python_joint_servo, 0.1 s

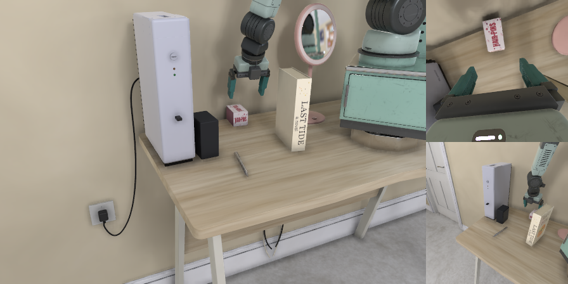R joints 49 39 -14 126 -46 17 -57, 131 -416 138, -26 -24 -93, -68 74 0, 94. Camera 1153 4 464, -80 -43 -42, -46 89 -2
arm.servo_j([0.851, 0.674, -0.238, 2.194, -0.803, 0.296, -1.001])
arm.gripper.move(0.094)

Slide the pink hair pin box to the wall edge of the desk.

finish()
